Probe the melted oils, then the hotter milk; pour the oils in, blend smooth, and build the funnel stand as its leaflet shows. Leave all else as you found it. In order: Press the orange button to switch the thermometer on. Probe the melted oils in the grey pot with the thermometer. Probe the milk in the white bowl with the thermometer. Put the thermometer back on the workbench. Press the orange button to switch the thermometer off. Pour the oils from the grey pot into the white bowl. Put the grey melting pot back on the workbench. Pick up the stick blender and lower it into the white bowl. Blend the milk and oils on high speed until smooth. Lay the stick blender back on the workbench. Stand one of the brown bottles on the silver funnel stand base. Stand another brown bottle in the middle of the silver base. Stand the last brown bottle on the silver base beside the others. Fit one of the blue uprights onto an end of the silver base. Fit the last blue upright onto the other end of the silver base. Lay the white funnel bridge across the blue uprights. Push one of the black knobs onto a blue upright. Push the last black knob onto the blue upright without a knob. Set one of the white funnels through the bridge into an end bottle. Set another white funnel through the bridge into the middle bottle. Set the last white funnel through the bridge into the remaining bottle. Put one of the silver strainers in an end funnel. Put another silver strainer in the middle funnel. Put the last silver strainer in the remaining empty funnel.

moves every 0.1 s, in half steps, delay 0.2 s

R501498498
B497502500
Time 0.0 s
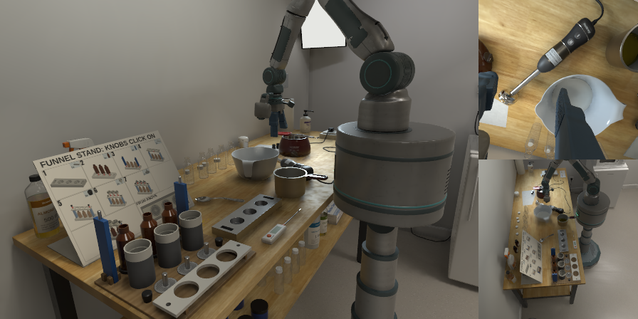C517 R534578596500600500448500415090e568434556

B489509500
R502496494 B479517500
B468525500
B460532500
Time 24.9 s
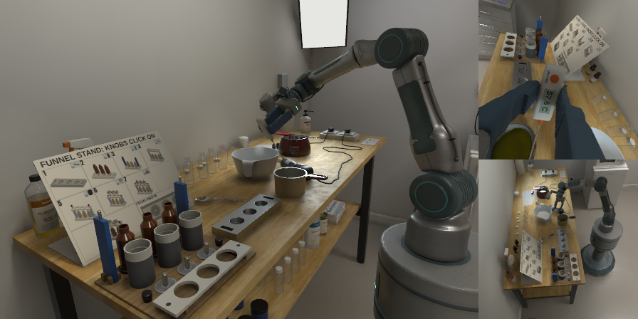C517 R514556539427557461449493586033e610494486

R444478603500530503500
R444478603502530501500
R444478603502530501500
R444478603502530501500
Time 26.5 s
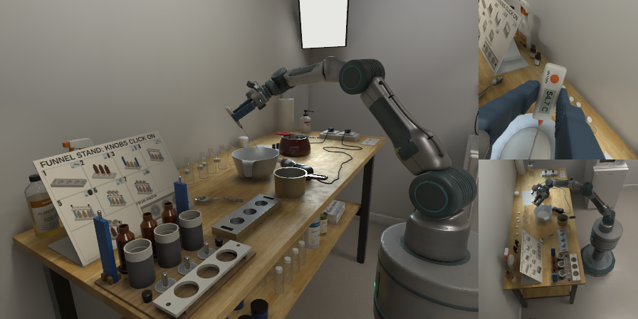C517 R489554588417556498493492599033e594513509

R502582497
R502572497
R502554497
R502536497
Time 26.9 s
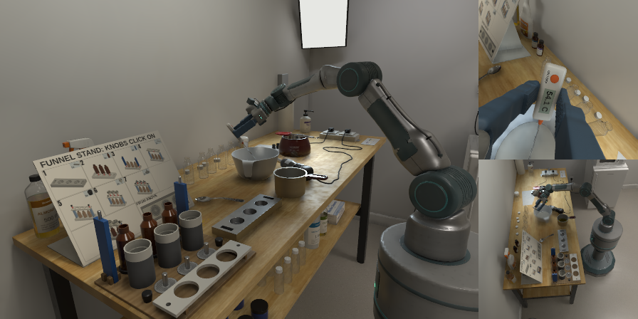C517 R489572588418558498492492599033e593515511

R501518496
R501504496
hold
hold
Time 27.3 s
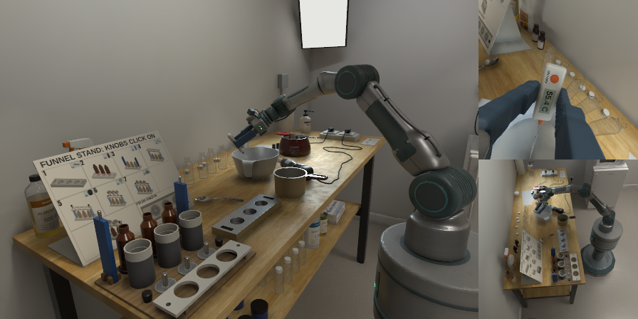C517 R489581588418558498492492599033e592517512

hold
hold
hold
hold
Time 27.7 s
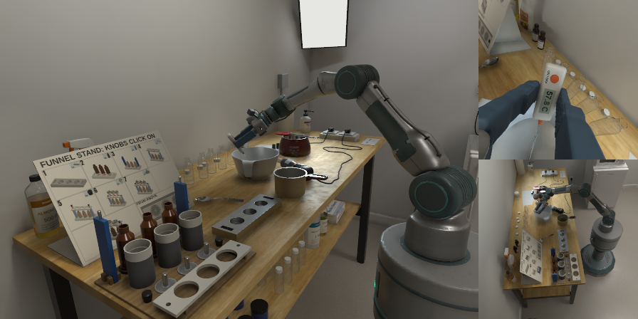C517 R489581587418558498492492599033e592517512

hold
hold
hold
hold
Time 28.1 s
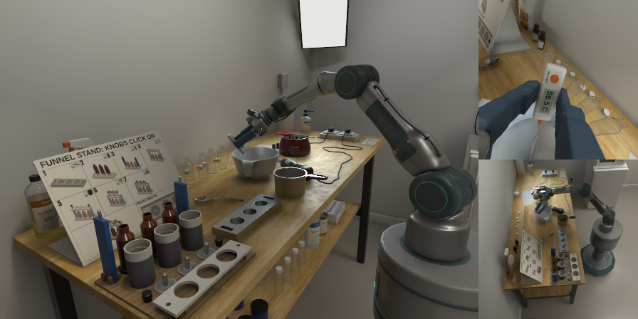C517 R489581588418558498492492599033e592517512

hold
hold
hold
hold
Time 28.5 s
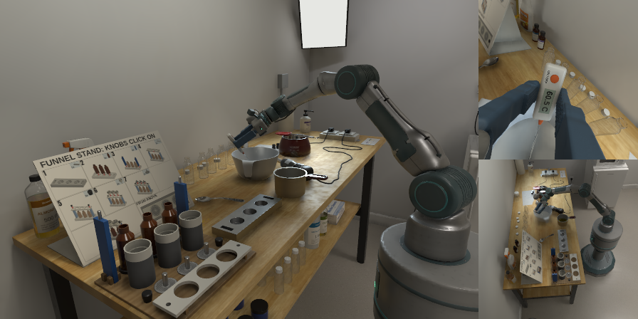C517 R489581588418558498492492599033e592517512

hold
hold
hold
hold
